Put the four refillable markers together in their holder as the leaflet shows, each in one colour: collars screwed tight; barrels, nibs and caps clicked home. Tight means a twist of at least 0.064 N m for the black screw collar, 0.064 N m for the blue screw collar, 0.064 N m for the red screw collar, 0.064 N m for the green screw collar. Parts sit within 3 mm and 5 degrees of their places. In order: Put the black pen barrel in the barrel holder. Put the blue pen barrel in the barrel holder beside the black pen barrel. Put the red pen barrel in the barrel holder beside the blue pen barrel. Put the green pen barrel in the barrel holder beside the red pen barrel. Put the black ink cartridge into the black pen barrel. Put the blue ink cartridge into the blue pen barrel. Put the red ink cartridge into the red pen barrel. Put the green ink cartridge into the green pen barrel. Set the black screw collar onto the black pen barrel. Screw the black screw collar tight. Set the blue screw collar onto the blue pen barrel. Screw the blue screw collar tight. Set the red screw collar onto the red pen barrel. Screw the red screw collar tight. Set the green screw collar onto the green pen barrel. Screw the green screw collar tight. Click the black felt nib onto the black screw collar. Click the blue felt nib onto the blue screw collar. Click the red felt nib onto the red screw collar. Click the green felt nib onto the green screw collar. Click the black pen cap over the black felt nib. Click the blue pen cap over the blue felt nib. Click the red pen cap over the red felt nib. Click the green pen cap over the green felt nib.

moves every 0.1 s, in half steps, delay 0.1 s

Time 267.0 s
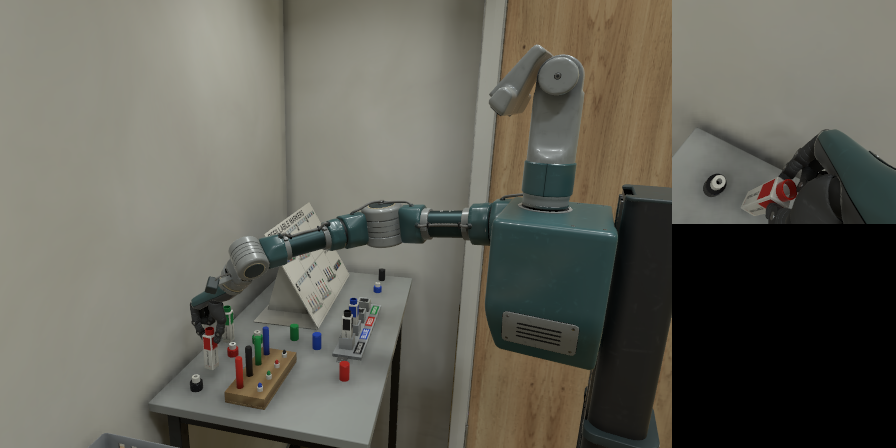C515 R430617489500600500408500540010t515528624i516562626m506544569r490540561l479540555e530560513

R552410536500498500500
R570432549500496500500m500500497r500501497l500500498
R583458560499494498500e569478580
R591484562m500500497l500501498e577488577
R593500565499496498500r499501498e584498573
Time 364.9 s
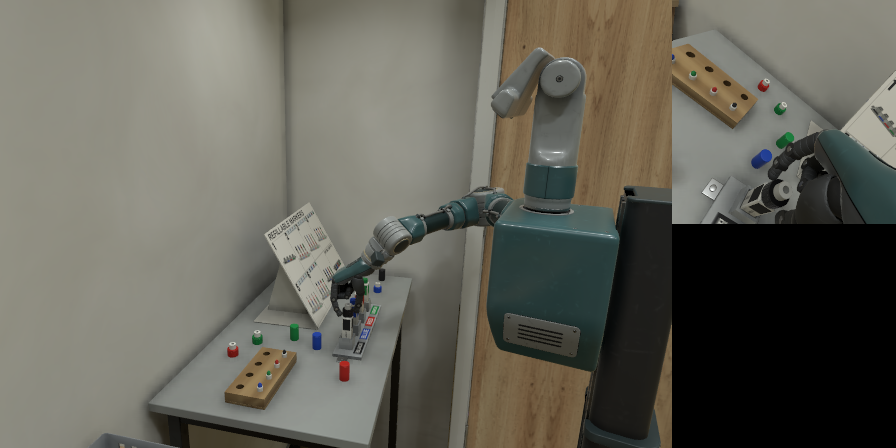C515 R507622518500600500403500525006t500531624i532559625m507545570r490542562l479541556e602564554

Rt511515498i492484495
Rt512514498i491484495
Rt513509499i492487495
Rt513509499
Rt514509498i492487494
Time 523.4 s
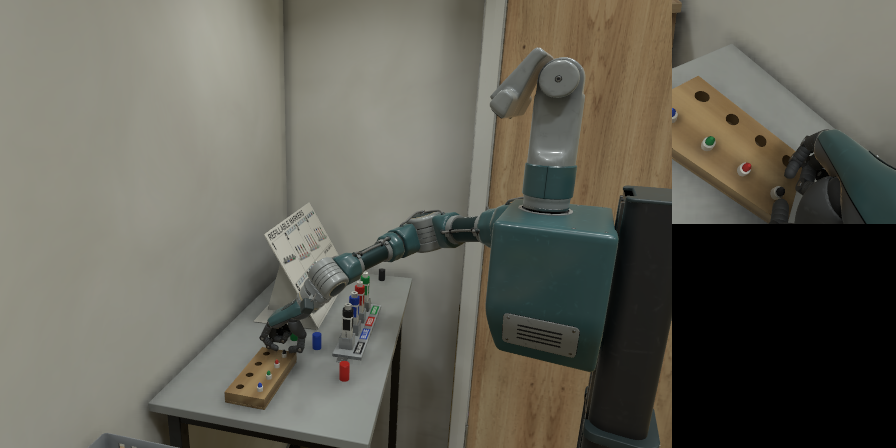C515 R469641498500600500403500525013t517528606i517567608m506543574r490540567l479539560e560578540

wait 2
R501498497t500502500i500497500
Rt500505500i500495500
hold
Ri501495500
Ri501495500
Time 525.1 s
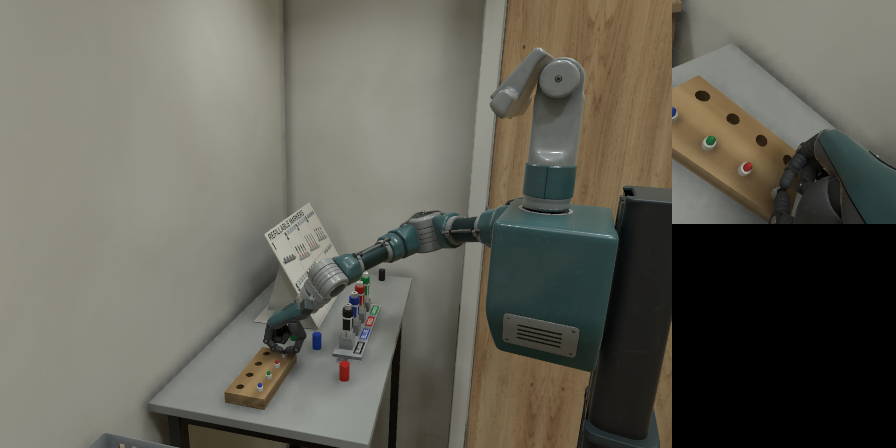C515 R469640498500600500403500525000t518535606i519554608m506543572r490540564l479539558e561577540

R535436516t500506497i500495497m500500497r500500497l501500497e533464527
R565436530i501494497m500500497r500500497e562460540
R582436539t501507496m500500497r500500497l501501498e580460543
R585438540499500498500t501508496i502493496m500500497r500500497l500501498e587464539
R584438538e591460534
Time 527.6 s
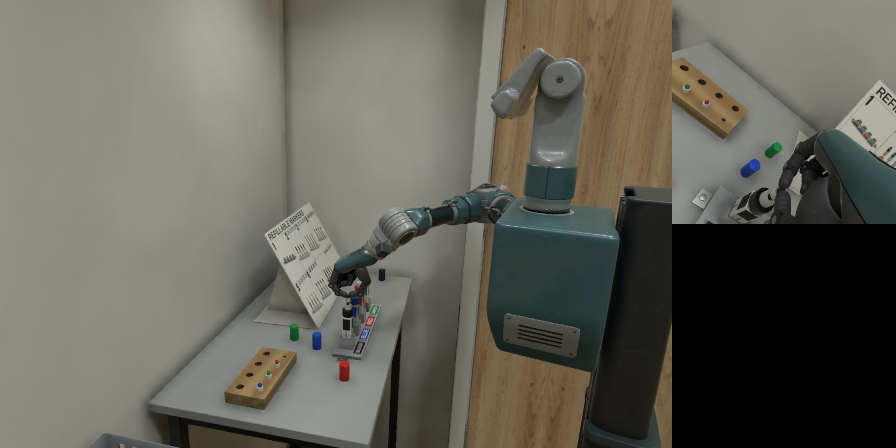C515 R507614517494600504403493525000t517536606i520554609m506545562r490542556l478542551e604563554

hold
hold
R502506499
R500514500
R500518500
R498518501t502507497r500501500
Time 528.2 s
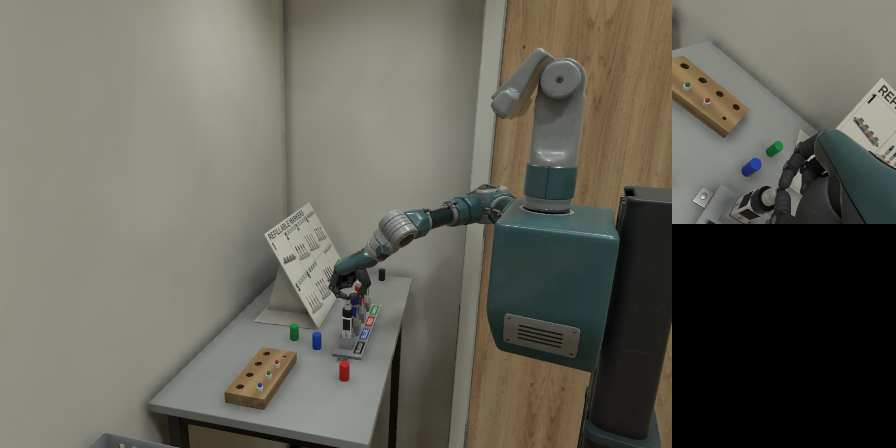C515 R506616518493600504403493525000t517535606i520554608m506545562r490542556l478542551e604563554

R500524500
R501528502
hold
R503524501
hold
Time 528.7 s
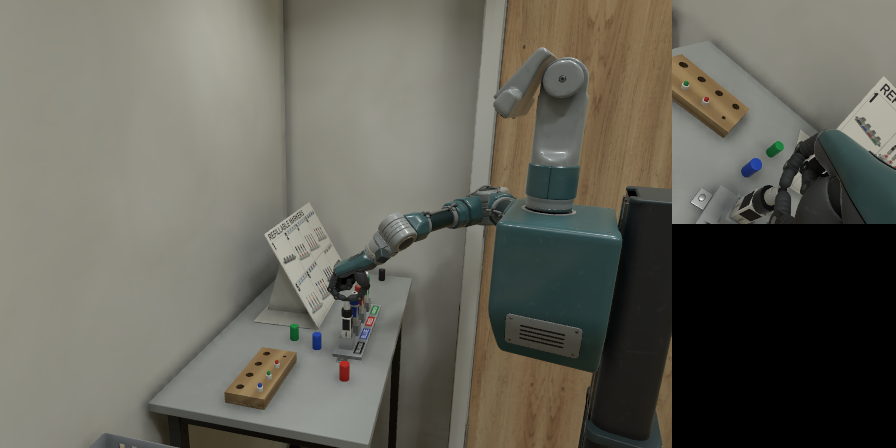C515 R506617518493600505403492525000t518535605i520554607m506545562r490543556l478542551e604564554

hold
R502510499t500504499i500496499
R502500499t500500501i500499500
R502498499501500497500t500499500i500501500
Rt500498500i500502500
R501500497t500497500i500503500
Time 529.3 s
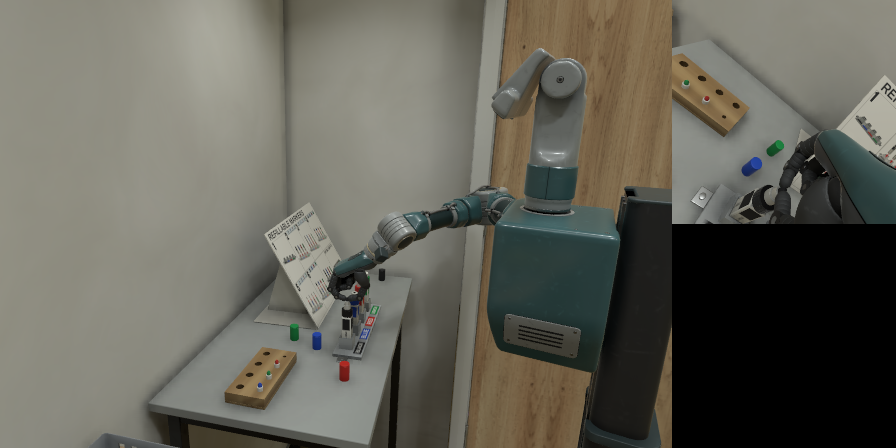C515 R506617518494600504403493525000t518535605i520554607m506545562r490543556l478542551e604564554

R500496496t500496500i500503500
R495478491t500491500i499510500m500499504r500499502l501498502e494486501
R487466482t499494501i498510501m500498507r500498506l500499502
R465482458499500498500t500498501m500499508r500499505l500499504
R443512434m500500507r500499503l500499503
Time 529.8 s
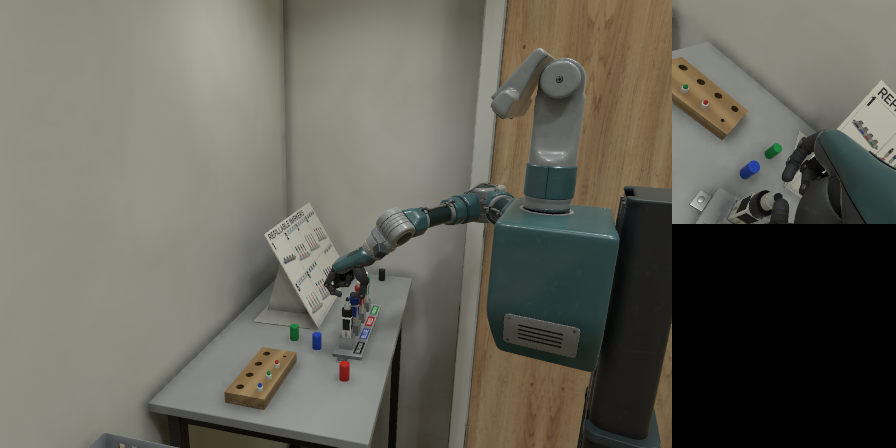C515 R504613516494600504403493525013t517526606i518565608m506543567r490541560l478541553e598562554

R431528421499500498500m500500505r500500502l501497504
R431532418499500498500r500500502l501498503e388524474
R431530418499500498500r500500502l501499504e391520468
R431530418499500498500m500500501r500500502e392522458
R431530418499500498500r500500502e401528453
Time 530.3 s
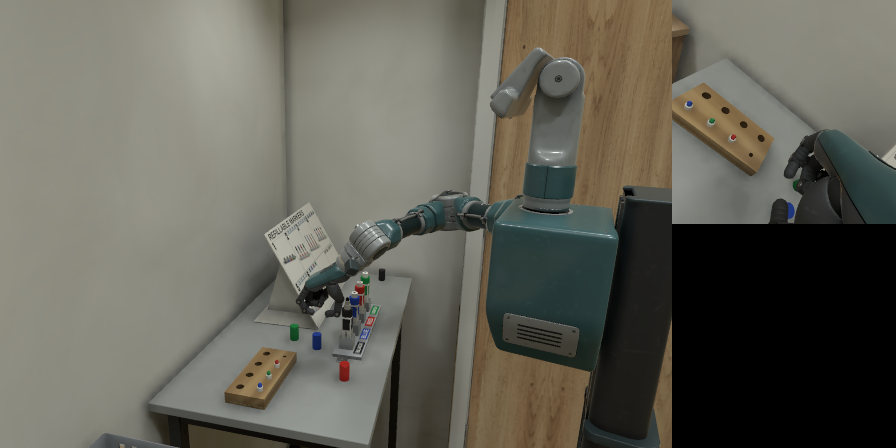C515 R485621494497600503403497525013t517528606i518567608m506543574r490541564l479538559e569568546

R431530418497500499500r500500502e406526445
R432530419497500499500
R432530419499500498500r500499501
R431530421499500498500
R435530425e430516430
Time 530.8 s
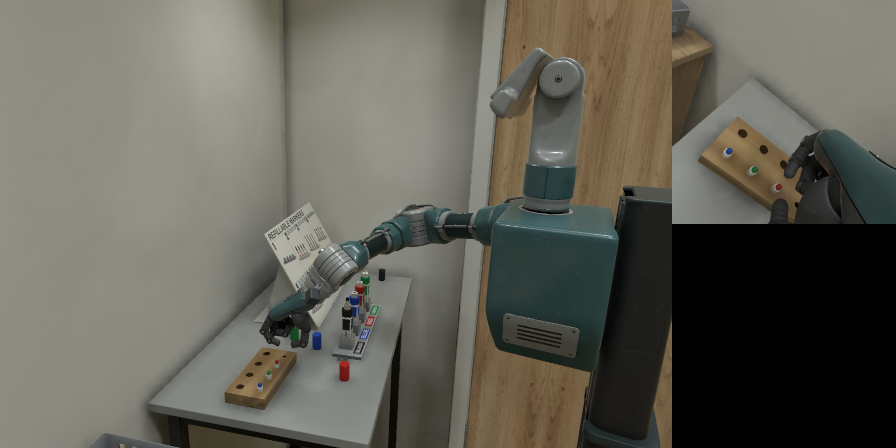C515 R469628475499600501403499525013t517528606i518567608m506543574r490540566l479539560e546575530

R452532445498500501500e453518446
R472530466e474518464
R491522485500500500500
R499508494
hold
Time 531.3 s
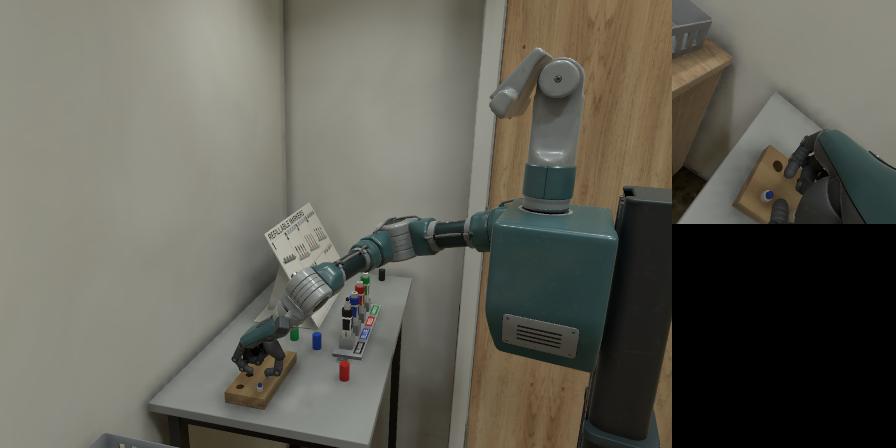C515 R460635465500600500403500525013t517528606i518567608m506543574r490540566l479539560e539578521

hold
hold
hold
R499500498
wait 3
R501512497
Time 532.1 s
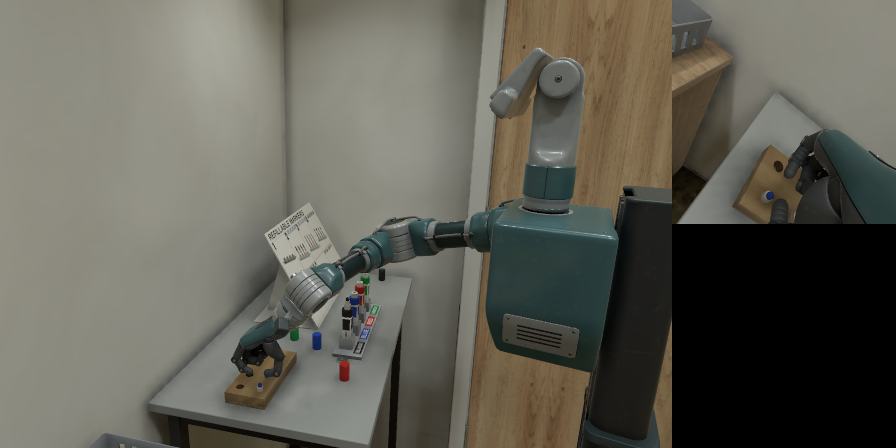C515 R459635465500600500403500525013t517528606i518567608m506543574r490540566l479539560e539578522

R501526497
R501532497
R502528496
R501516497
hold
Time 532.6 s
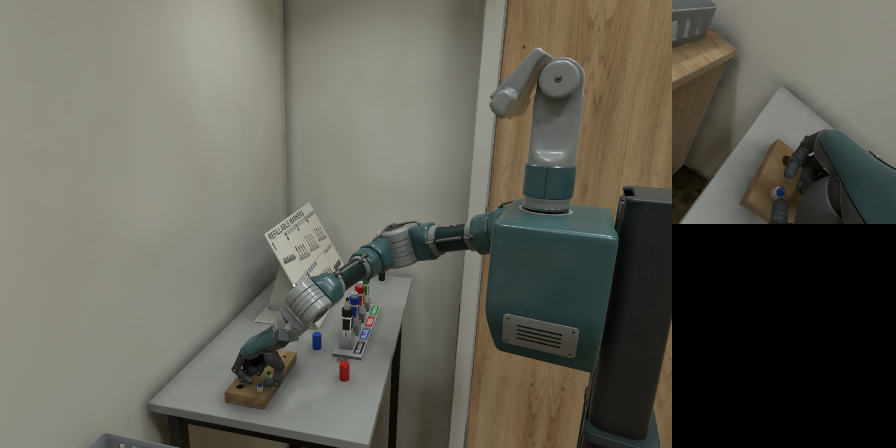C515 R459641465500600500403500525013t517528606i518567608m506543574r490540566l479539560e539582520

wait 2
Rt500505500i500495500
hold
Ri500495500
Ri500494500
Rt500501500i501495500
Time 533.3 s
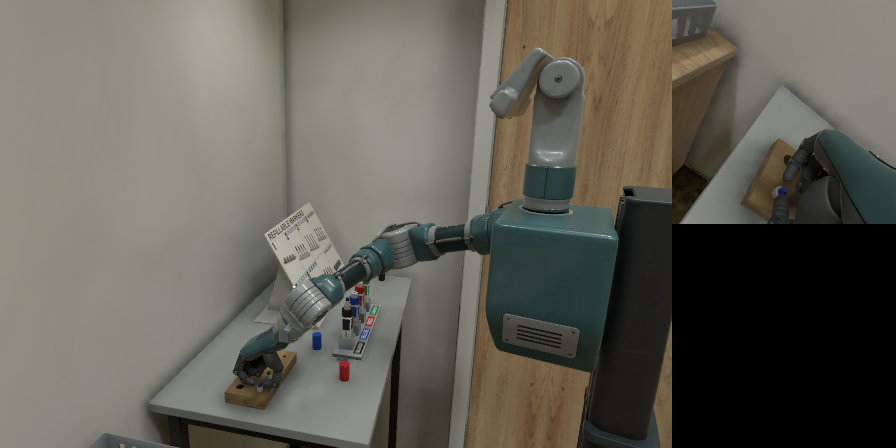C515 R459641465500600500403500525005t518532606i518561608m506543574r490540566l479539560e539582520

Rt500501500i501494499
Rt500503500i501494499
Rt500504500i500495500
Ri500496500
Rt500500499i500499499
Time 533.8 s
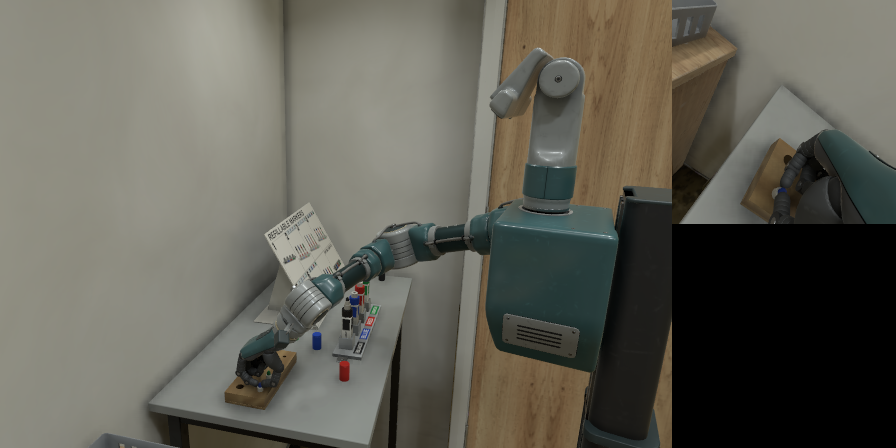C515 R459641465500600500403500525000t517535607i519554608m506543574r490540566l479539560e539582520

Rt501502497i501497497m500500498r500500498l500501499
Rm500500497r500500497l500500498
R502486499t501504498i501496498m500500497r500500497l500500497
R505462501t500504499i501495498m500500497r500500497l501500497
R517446520i500496498m500500497r500500497
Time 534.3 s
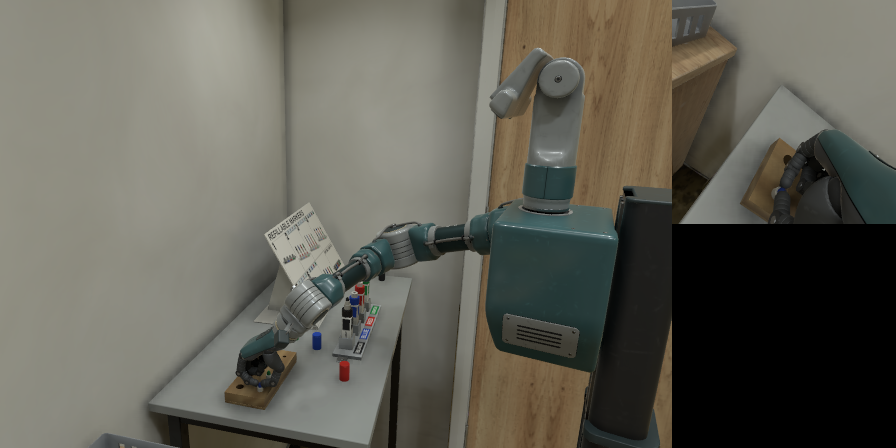C515 R459640465500600500403500525000t518535606i519554607m506543571r490540563l479539557e540580521

R539448549t499503499i500497499m500500497r500500497l501501498e537466553
R555454572m500500497r500501498l500501498e558466568
R562458582499500498500r500501498e572468573
R563460581t501504498i501496497m500501498l500501498e579472569
R562460579t501505498i501495497m500501498r500501498e582472562
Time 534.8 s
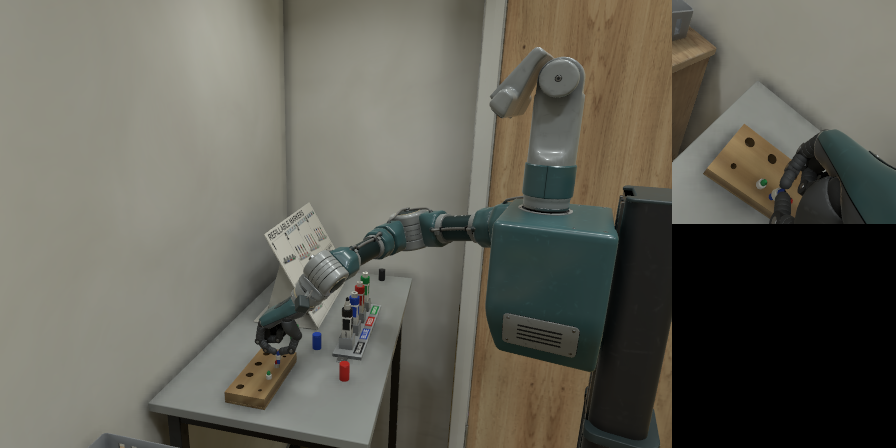C515 R473626483500600500403500525000t517535606i519553608m506544567r490541559l479540554e555572538

R561460577i501494497m500500497r500501498l500501498e584472554
R561460580t501506497m500500497e591470550
R562460582m500501498r499501498e594468543
R562460582t501504498i501497498
R561460580t500503499m500500501r500501500
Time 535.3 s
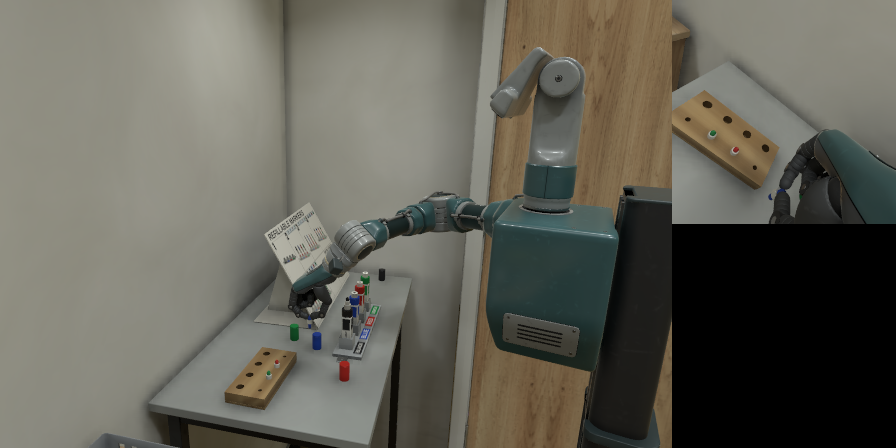C515 R487617503500600500403500525000t518535606i519553608m506545563r490542557l478541552e578565550

R562460579m500499502l500500501
R562460579r500500501
R561458580499500498500m500500502r500500501
R561466580
R559478579
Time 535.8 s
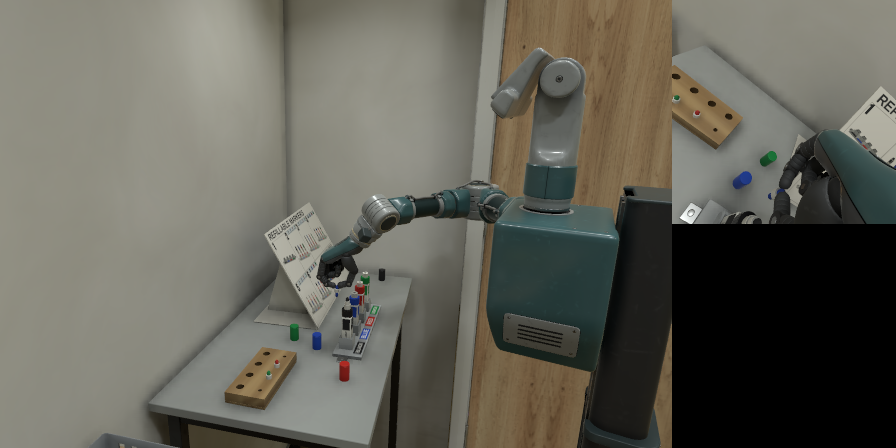C515 R503607524500600500403500525000t517535607i519553608m506544565r490542558l478541553e605560554

R549500561
R529526536
R512534512
R503520501
hold
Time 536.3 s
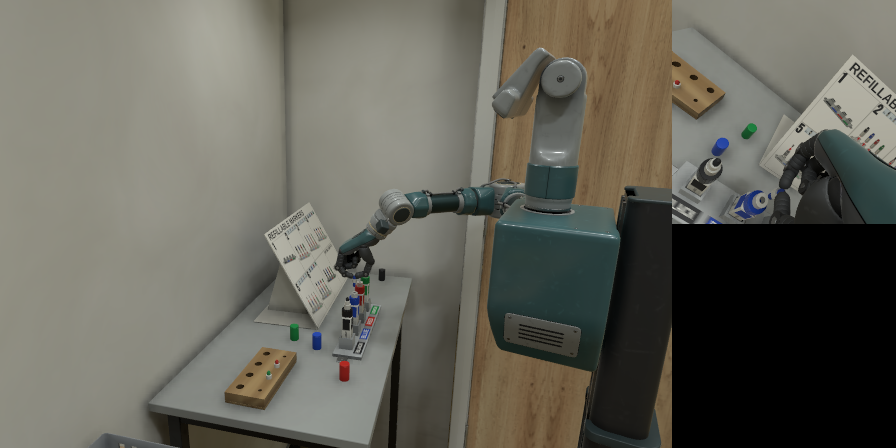C515 R511610536501600499403501525000t517535607i519553608m506544566r490542558l478541553e615560553

hold
hold
hold
R500502496502500499500
R501504495504500500500e498492501
R502506492506500499500e498492501
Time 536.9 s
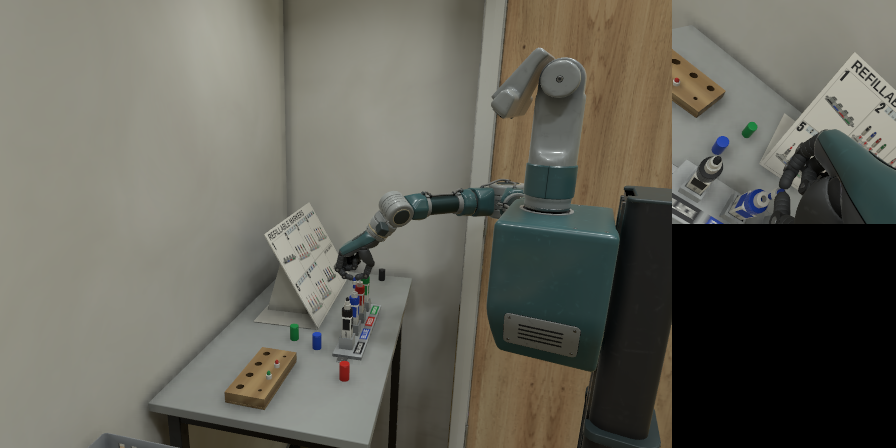C515 R511611536501600501403501525000t517535607i519553608m506544566r490542558l478541553e614559553

R503506493506500499500e500502500
R501508495e497506499
R501510497e500500500
R501510497
R501510497
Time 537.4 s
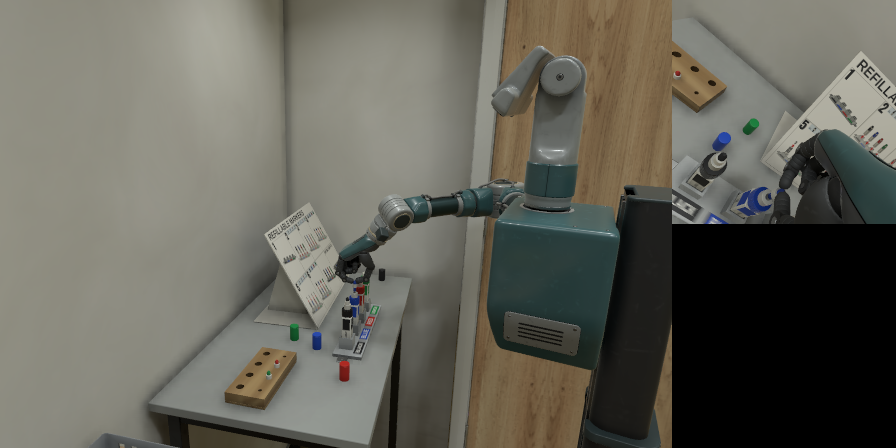C515 R512613535502600503403501525000t517535607i519553608m506544566r490542558l478541553e614559553

R501508497
hold
hold
hold
R501506497
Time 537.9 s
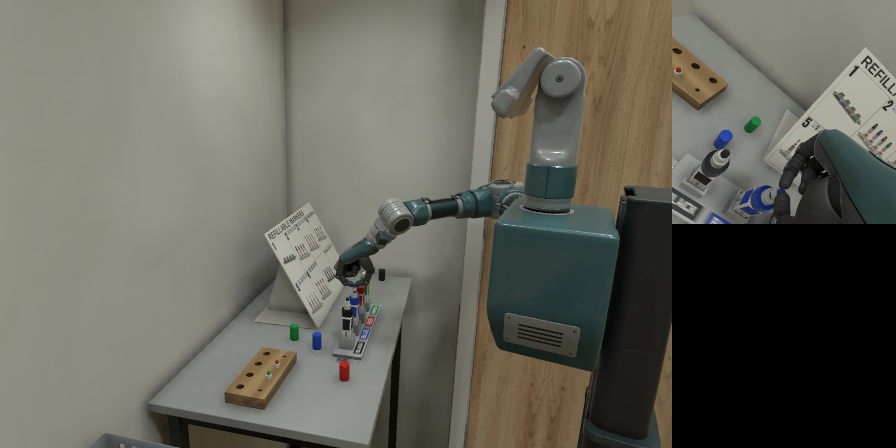C515 R512614535502600503403501525000t517535607i519553608m506544566r490542558l478541553e614560553

R499514498
R500518500
R500518500
R500522500t501504498
R500526500i500495498m500500499
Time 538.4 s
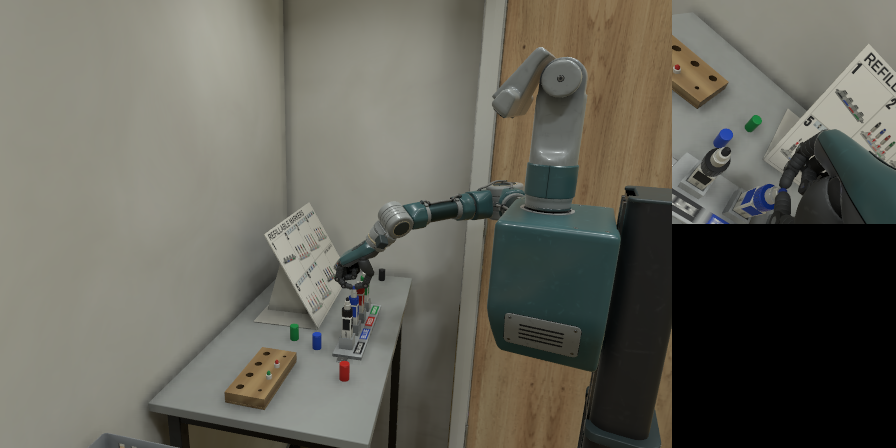C515 R511617536501600503403500525000t517535605i519554607m506544566r490542558l478541553e613561553

R503524501t501504499i500494497m500500498r500500499l500500499
R504522500501500497500t501505499r500501498
Rt501506498i501493497m500501498
hold
R502520499t501505499i501494498m500500499
R502510499t500502500i500498500m500499500
R502500499t500499500i500501500m500499501
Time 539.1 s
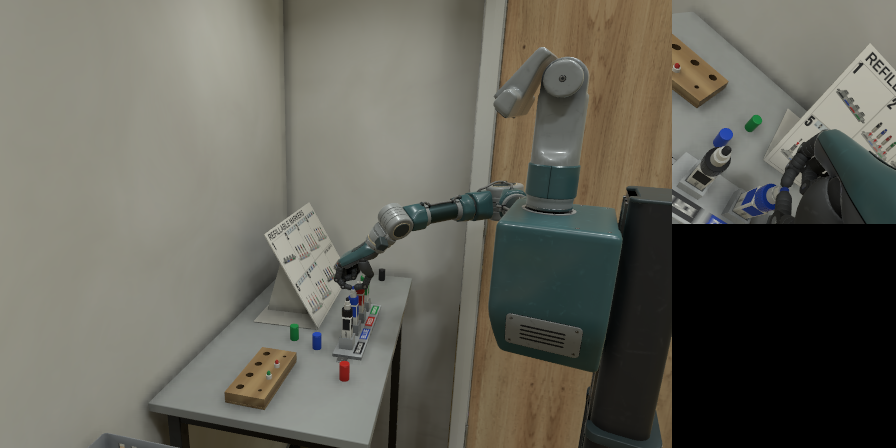C515 R511617536501600504403500524000t517535605i519555607m506545563r490543556l478541552e613561553

R502498499t500498500
Rt500497500i500502500
Rt500497500i500503500
R502494496t500494502i499508500m500500502r500499502l500500501
R502474496t500493501i499509501m500499505r500498504l501499504
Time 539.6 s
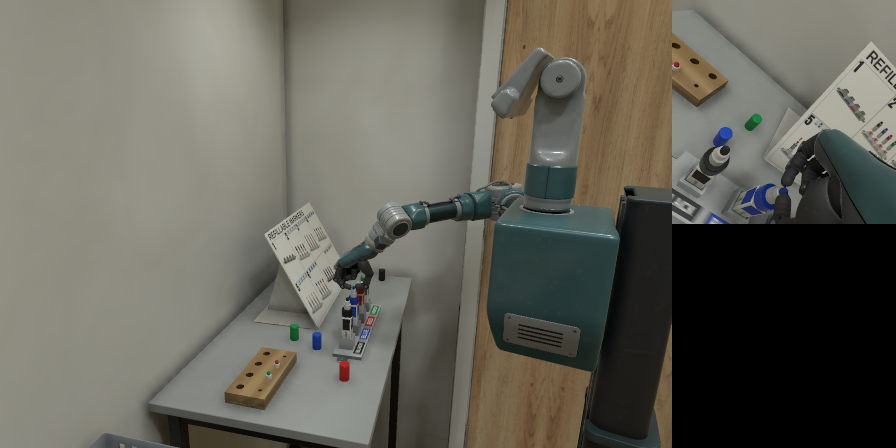C515 R511617536502600504403501525006t517531605i519559607m507544564r490543557l478541552e613561553

R498450492t500496501i499507501m500500506r500499504l500499503
R482436478i499504501m500500506l501497504
R463438459m500500505r500498504l501498503
R446472442r500498504l501499503
R436508429498500501500m500500502
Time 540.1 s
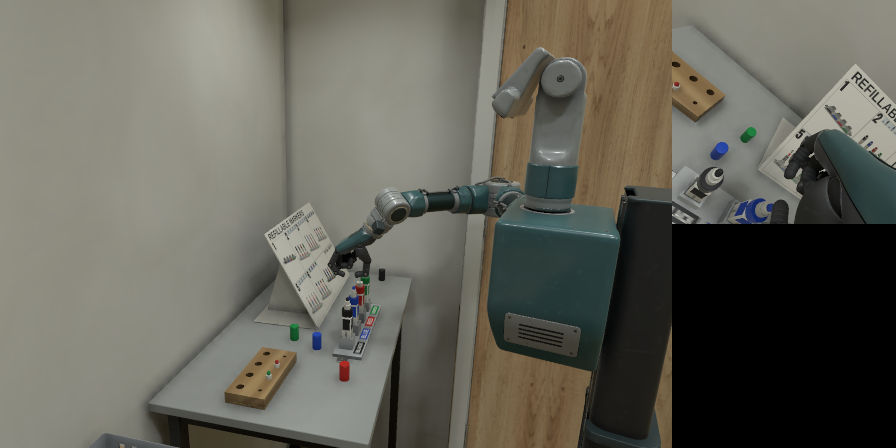C515 R505605529502600504403501525013t517527606i517566608m507543573r490540563l479538557e604559554

R434532426r500500502l500500501e412514497
R435538425498500501500r500500502l500500501e408512491
R434536426e406520484
R434538426498500501500l500501501e407526477
R434538426e411528472
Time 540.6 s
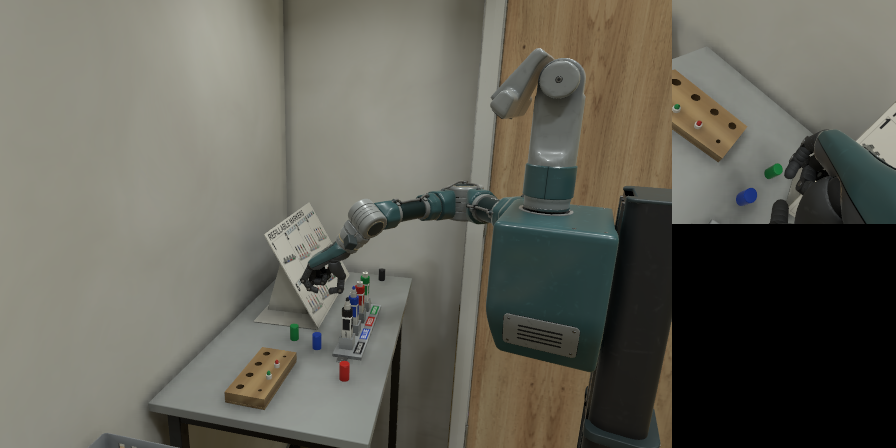C515 R487614510502600502403501525013t517527606i517566608m507544574r490540566l479539559e579563551

R435538425499500503500e415528468
R435538425499500503500e415528460
R435540427e420528457
R442548435498500501500e431532455
R452558445e447538460
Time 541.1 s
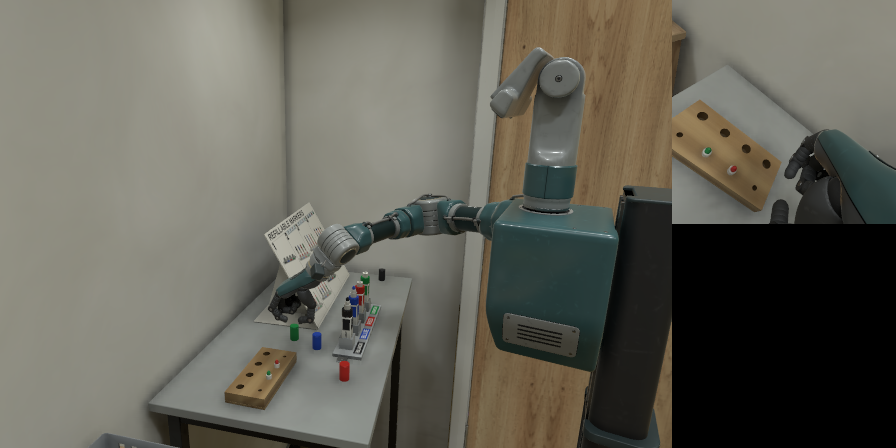C515 R471623493501600501403501525013t517527606i517566608m507544574r490540566l479539559e557570540

R471558464499500503500e468536470
R487550482e484528482
R497528495
hold
hold
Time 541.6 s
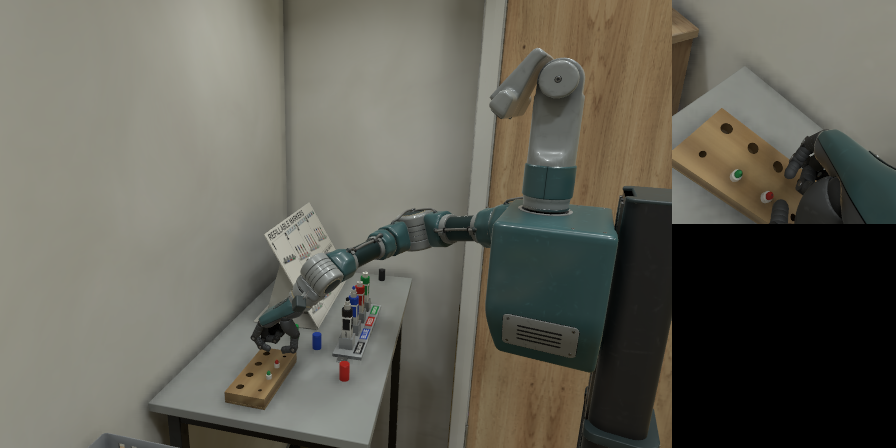C515 R466635487500600500403500525013t517527606i517566608m507544574r490540566l479539560e553576535

hold
R501512497
R501526497
R501532497
R501526497
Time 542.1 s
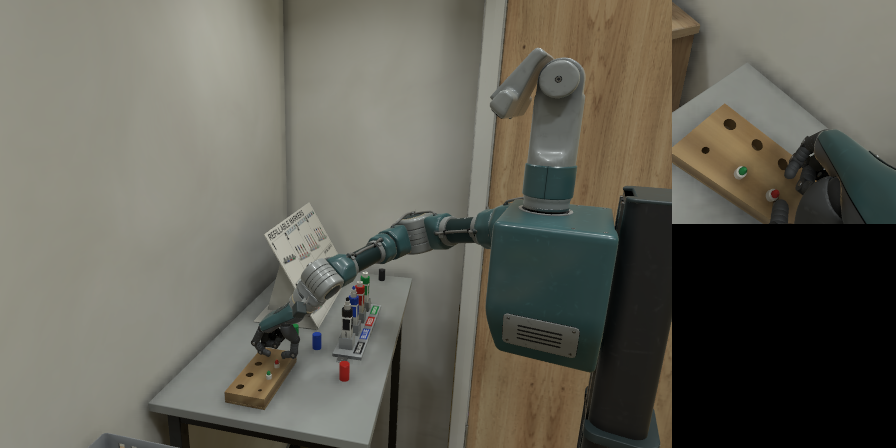C515 R466639487500600500403500525013t517527606i517566608m507544574r490540566l479539560e553578535

R503516498
hold
hold
hold
Rt501505500i501495500
hold
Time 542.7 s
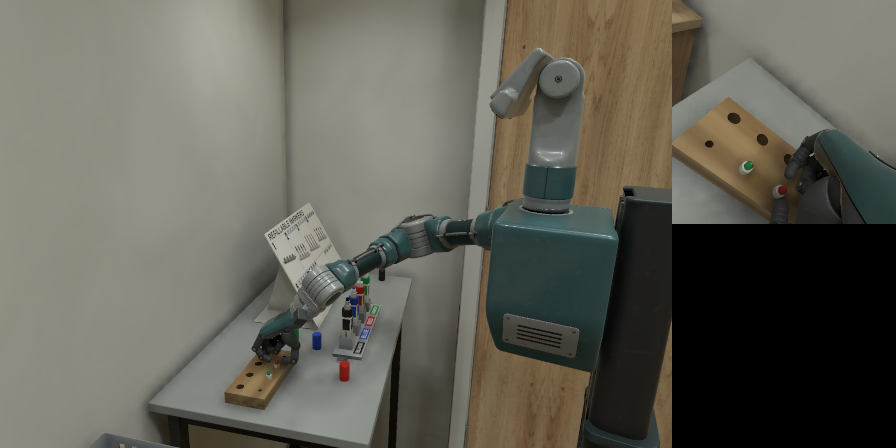C515 R466641487500600500403500525010t517529606i518564608m507544574r490540566l479539560e553580535

Rt500504500i500495500
Rt500502500i500495500
Ri501495500
Rt500502500i501495500
Rt500503500i501495500
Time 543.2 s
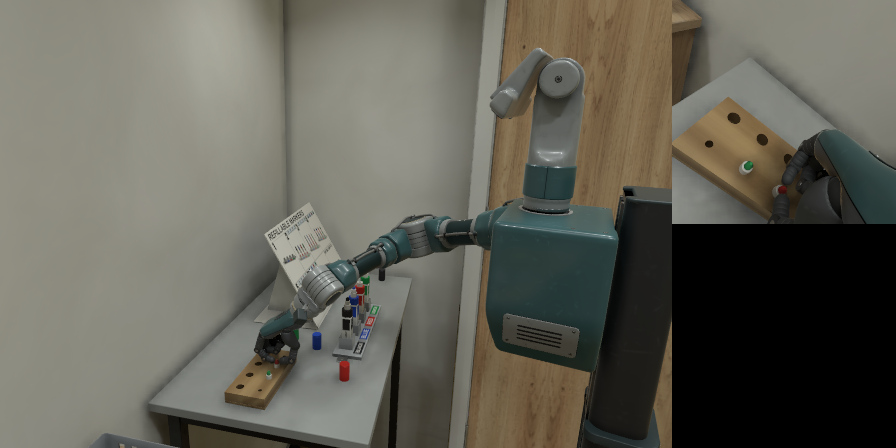C515 R466641487500600500403500525002t518533606i519557608m507544574r490540566l479539559e553580535

Rt500504500i500495500
Rt500504500i500495500
Rt500499500i500499500
R501500497t500501498i501497497r500501499l500500499
Rt500504497i501495496m500500497r500500497l500500497
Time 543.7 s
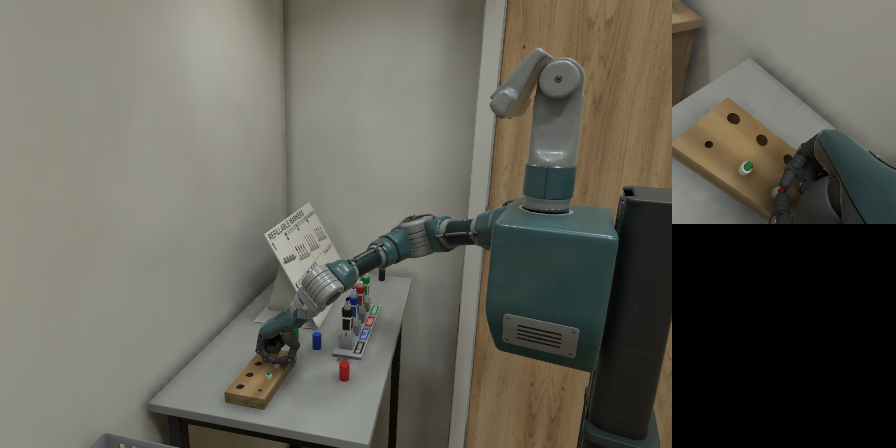C515 R466641487500600500403500525000t517534606i519553608m507544574r490540565l478539559e553580535

Rt501507497i501494496l501500497
Rt501506497m500500497r500500497
R501484497t501507497i502493496m500500497r500500497l501501498
R501460497m500500497l501501498
R504432502m500500497r500500497l500500498
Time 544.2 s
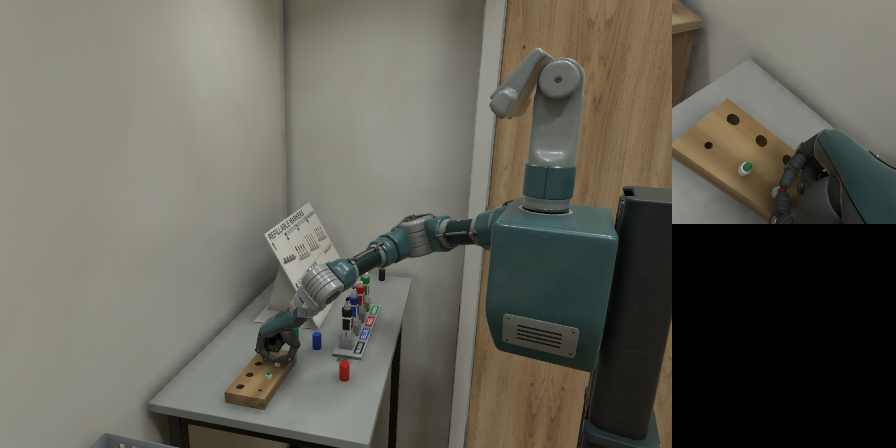C515 R466638487500600500403500525000t518535606i521553608m507544569r491540561l479540555e553578535

R510410513m500500497r500500497l500500498e507448519
R522404529
R537412545i499493496m500500497r499501498l500501498
R552434562
R560454576
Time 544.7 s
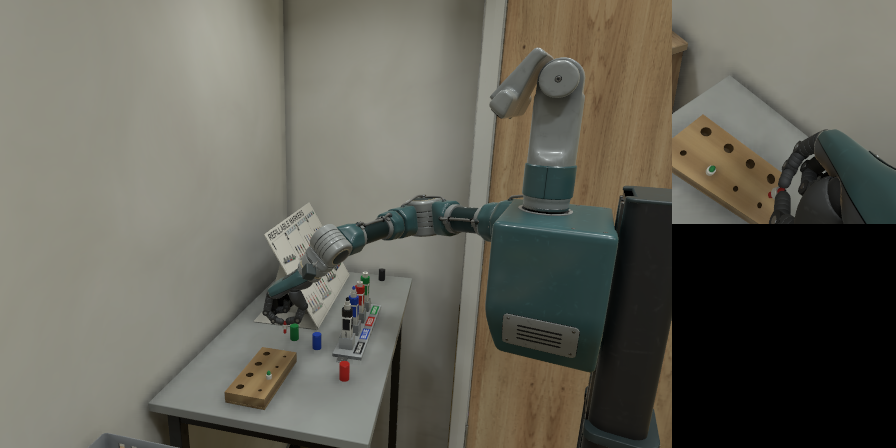C515 R475615499499600500403499525000t518535606i519554608m507544564r490541558l479541552e562567544

R564472583499500498500m500501498r500501499l500501499
R565482584e597480537
R567488583
R567488583r500501499l500500499
R568488585
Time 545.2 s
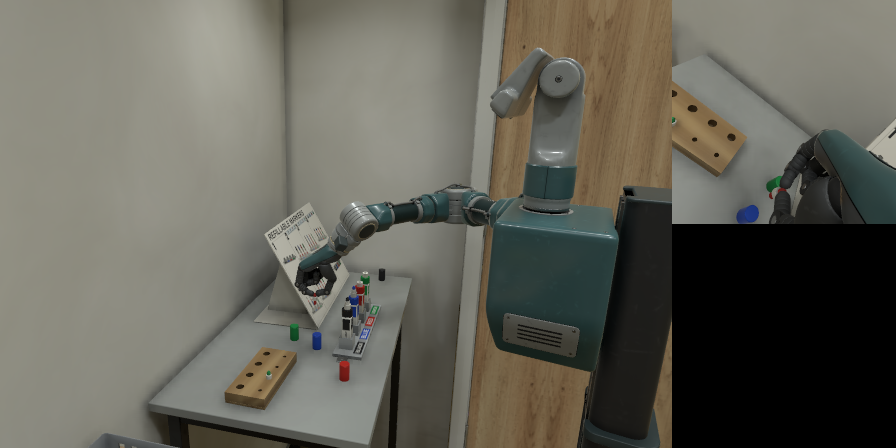C515 R490612519500600500403500525000t518535606i519554608m507545563r490542557l478542551e588562553

R568488585
R568486585
R567486583
R565488584501502497500
R564488583
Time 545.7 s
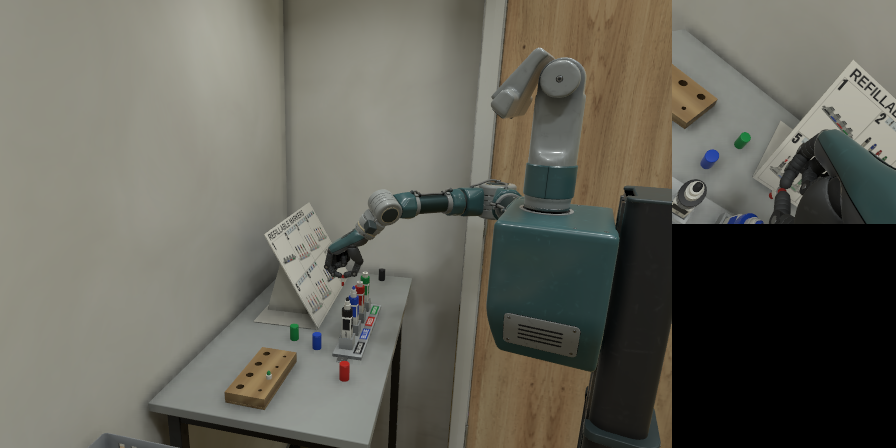C515 R507609542500600500403500525000t518535606i519554608m507545563r490542556l478542551e612560553

R554496570
R539508549500500500500
R523514526
hold
R502502499
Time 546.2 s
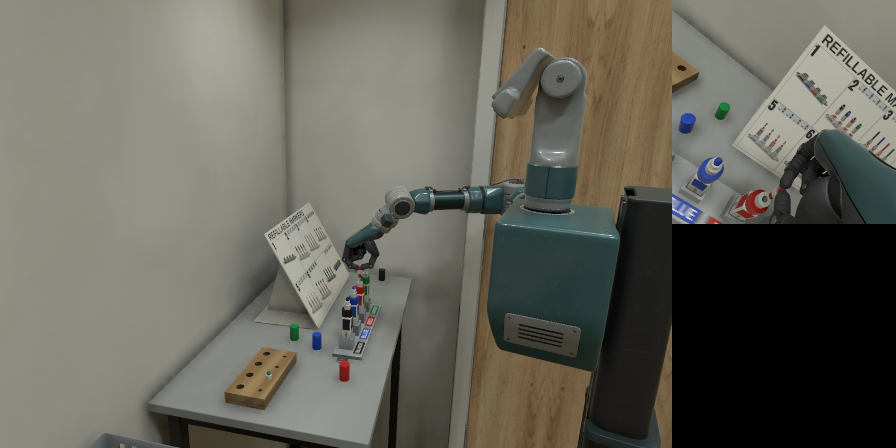C515 R516610554501600500403501525000t518535606i519554608m507545563r490542556l478542551e623559551

hold
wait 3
R501502495
R501506495502500499500
R501508495503500498500
R501508495503500498500
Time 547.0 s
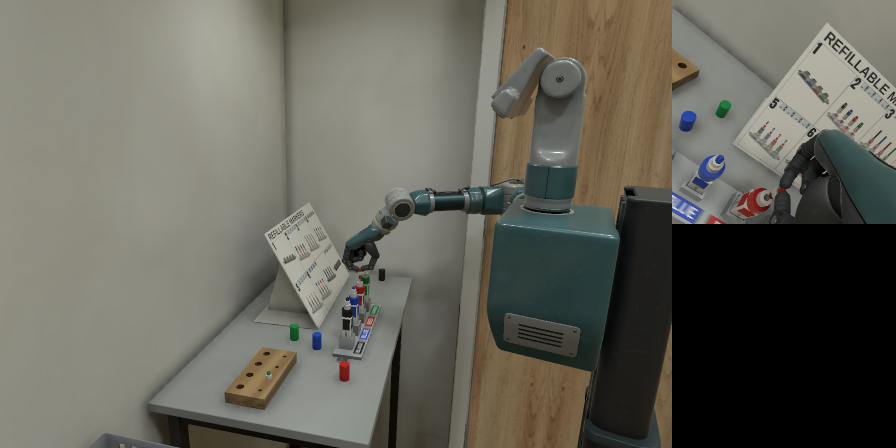C515 R516611554501600501403501525000t518535606i519554608m507545563r490542556l478542551e622559552

R501508495
R501510497
R501510497e498494501
R501510497
hold
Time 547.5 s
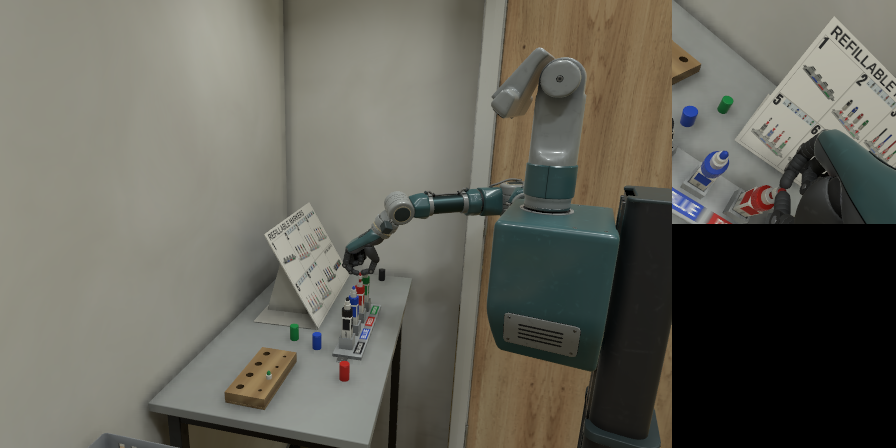C515 R516614553502600502403502525000t518535606i519554608m507545563r490542556l478542551e622559552

R501502497
hold
hold
R501506497
R502514499i502492495r500501499
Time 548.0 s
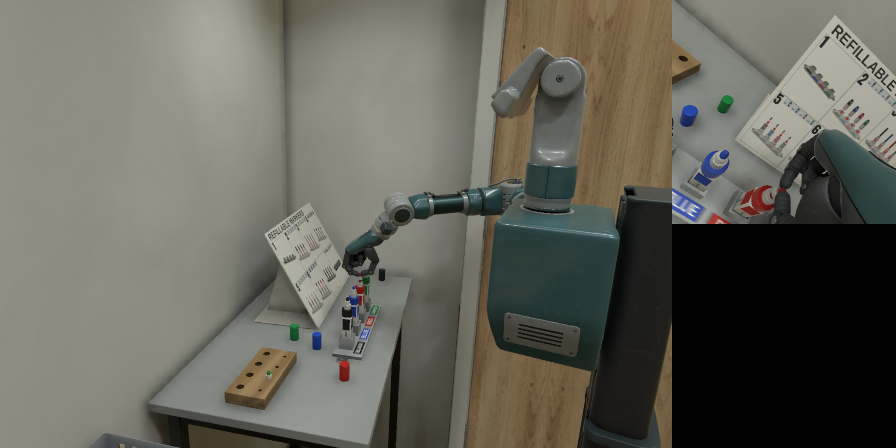C515 R516615554502600502403501525000t518535606i519554608m507545563r490542556l478542551e622559552

R502518499
R500518500
R501522497
R502526499
R503524498
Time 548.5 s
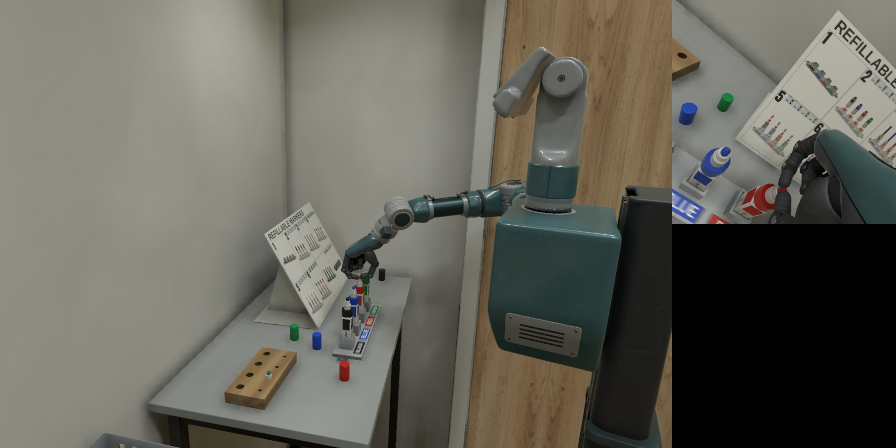C515 R516617554501600502403500525000t518536605i521554607m507545563r490543556l478542551e621560552

hold
R503522498
hold
R503520498t501505499i500493497
R503512498t500502499i500498499
R503502498t500499500i500501500
R503500498501500497500t500498500
Rt500497500i500502500
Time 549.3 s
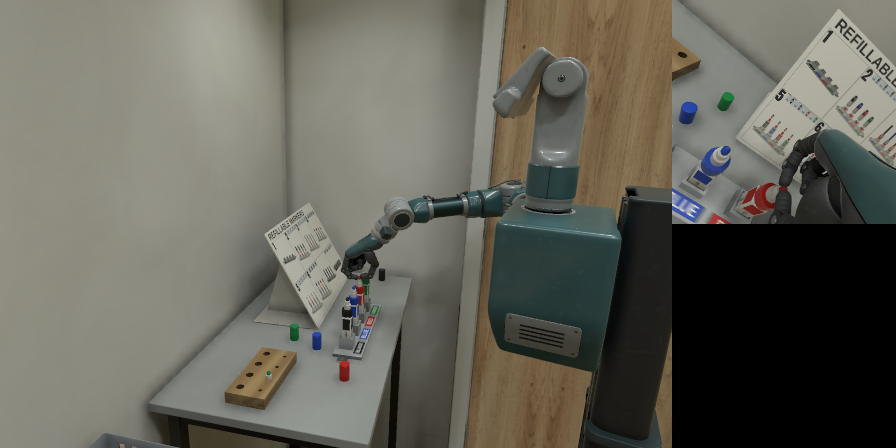C515 R516617554502600501403501525000t518535604i521555607m507545563r490543556l478542551e621560552

Rt500497501i500503501
R501494495t500494502i500509501m500500502r500499501l500499501
R500472496t500493501i498513501m500499506r500499502
R497444495t500496501m500498507r500499505l500499504
R490420483i498504500m500499507r500499504
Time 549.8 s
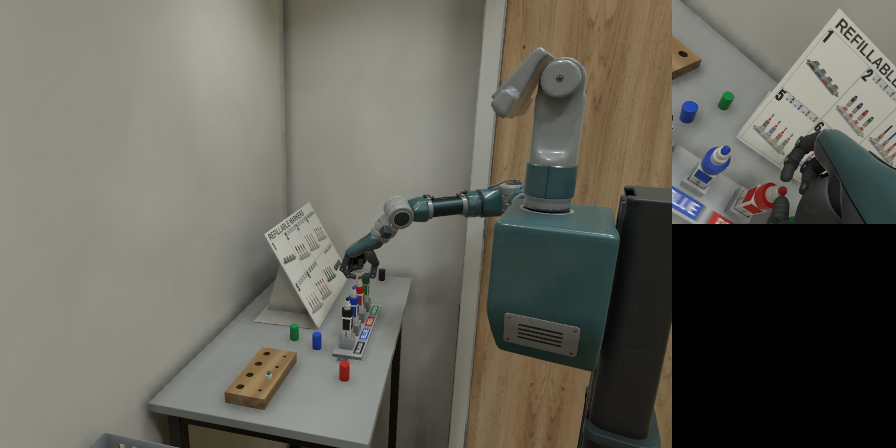C515 R516614554502600502403502525013t518527606i520565608m507544567r490542557l478541552e621559552

R479414466i498500500m500500505r500499507l501499506
R461438440m499501504
R447474420i499499500r500499505l501499504
R439510411500500500500r500500502e426502510
R440532410m500500501e419506505
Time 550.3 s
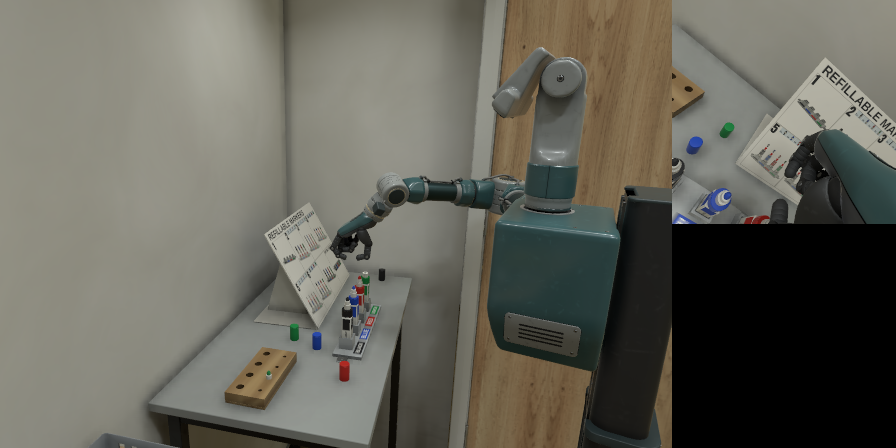C515 R507600541502600502403502525013t518527606i517567608m506544574r490540565l479539559e608558554

R443542410e422512503
R443542410498500501500
R442540412
R441542412
R441544412501500502500
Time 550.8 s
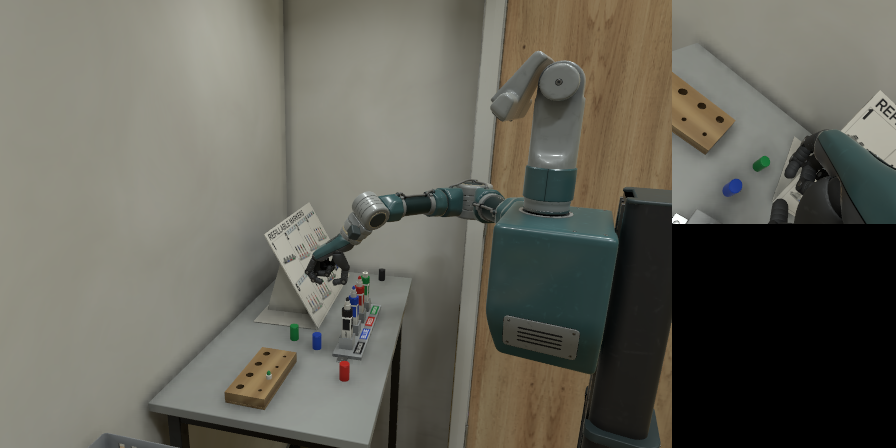C515 R490611516502600501403502525013t518527606i517567608m506544574r490540566l479539559e585562552

R443544413499500503500
R443542413e411528465
R443542413e413522461
R441544412
R441544412
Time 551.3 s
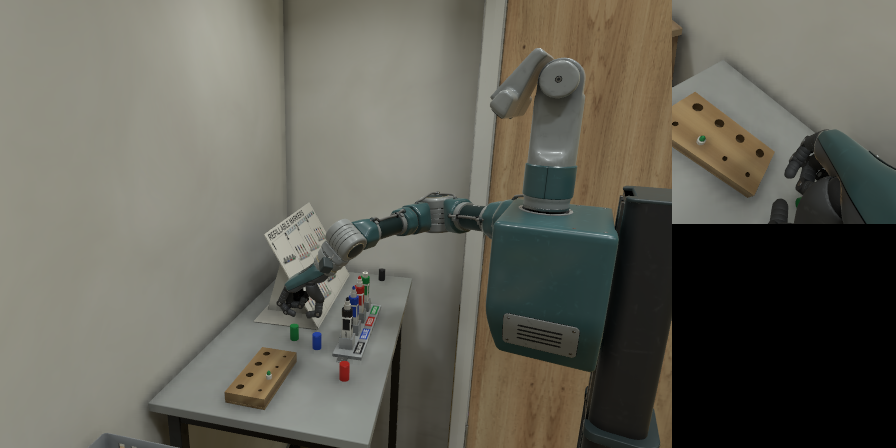C515 R476622496501600500403501525013t518527606i517567608m506544574r490540566l479539559e561569542

R444542415499500503500
R448540419
R463540438e450524453
R476536461
R490524483
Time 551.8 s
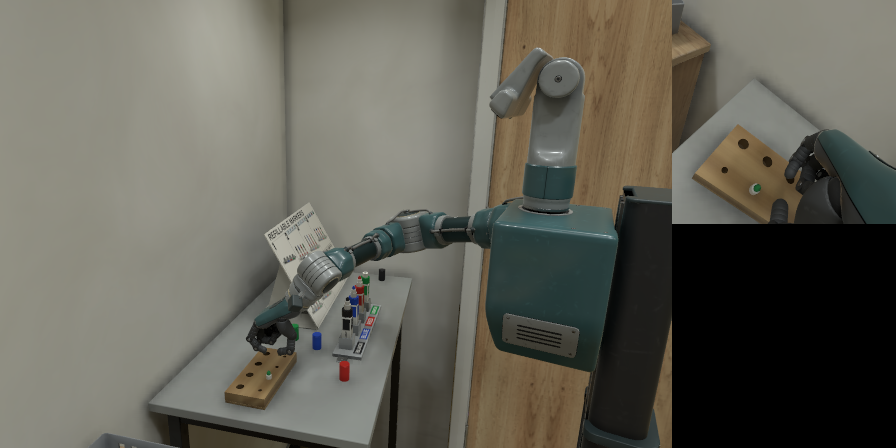C515 R464633477501600500403501525013t518527606i517567608m506544574r490540566l479539559e546577530

hold
hold
hold
R501512497
R502524499
